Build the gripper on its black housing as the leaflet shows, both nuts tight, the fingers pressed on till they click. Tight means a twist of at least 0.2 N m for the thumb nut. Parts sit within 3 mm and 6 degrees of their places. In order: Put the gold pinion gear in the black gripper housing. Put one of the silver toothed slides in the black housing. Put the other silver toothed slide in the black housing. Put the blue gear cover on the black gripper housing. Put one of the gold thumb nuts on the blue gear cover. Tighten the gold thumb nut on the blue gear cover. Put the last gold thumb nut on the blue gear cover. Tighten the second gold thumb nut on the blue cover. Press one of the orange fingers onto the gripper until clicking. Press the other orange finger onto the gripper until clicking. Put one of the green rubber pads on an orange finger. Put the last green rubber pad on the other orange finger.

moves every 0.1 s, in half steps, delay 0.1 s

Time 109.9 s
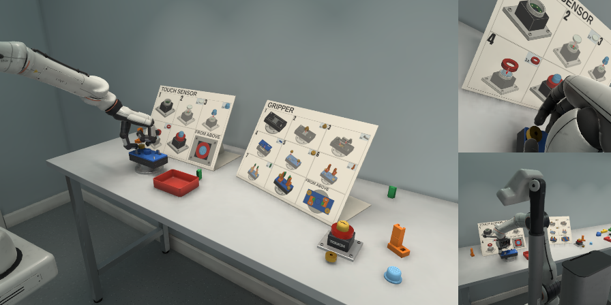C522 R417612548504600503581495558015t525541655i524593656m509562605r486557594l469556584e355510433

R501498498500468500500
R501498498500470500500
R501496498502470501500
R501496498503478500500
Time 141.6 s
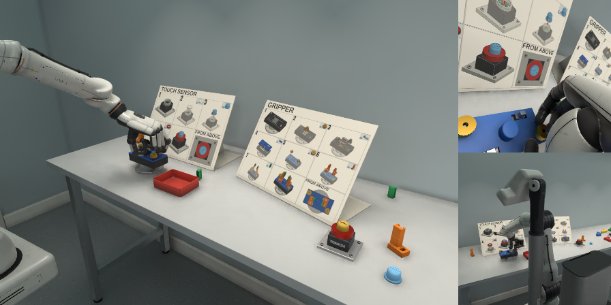C522 R432611523506600501599494515016t525542654i524597657m509562606r486557593l470555585e353508426

R508500460i500495499
R532500480i500494499
R546498504
R528500523i500499500
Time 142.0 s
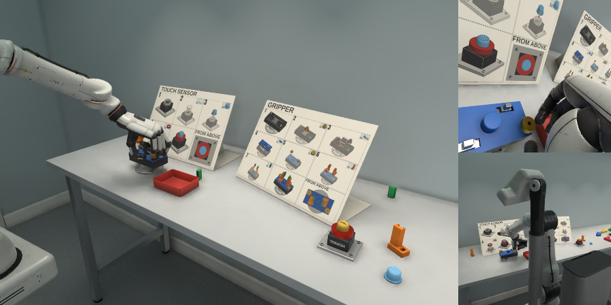C522 R436611518505600501599495515016t525540655i524592656m509562606r486557593l470555585e354508425

R501498533i500501500
R495496540
R492498538t505506499
R469500518t505508498
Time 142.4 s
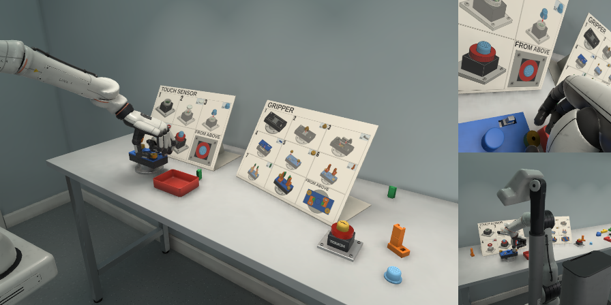C522 R437611525505600501599495515021t522535656i524593656m509562606r486557593l470555585e356509430

R455500494t503507498
R472498474t500501499
R498498465t499499500
R503500456t498498501
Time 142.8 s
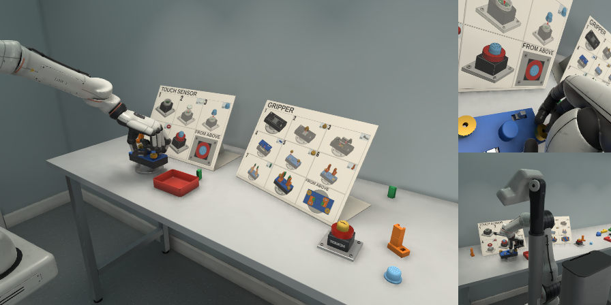C522 R432611523506600501599494515016t526542654i524597657m509562606r486557593l470555585e353508426

R508500460i500495499
R531500482i500494498
R546498504
R528500523i500500499
